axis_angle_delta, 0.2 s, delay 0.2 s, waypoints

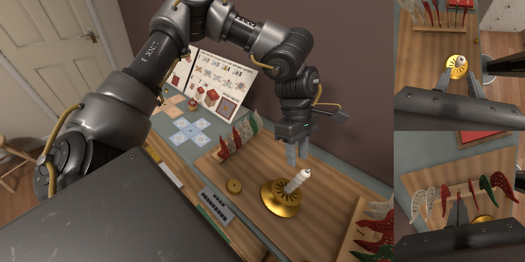R 539 -236 158, 0 0 -100, -100 4 0, 1. L 479 33 229, -13 -48 -87, -96 27 0, 38. Base. Camera 105 56 594, 48 50 -72, 72 -69 0

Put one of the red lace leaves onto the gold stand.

right position: -3.7 9.8 4.5; rotation: -0.79 0.59 0.14 0.6; gripper: 0.0
left position: 2.3 11.0 -4.1; rotation: 0.89 -0.19 0.41 17.3
base: 0.0 0.0 0.1
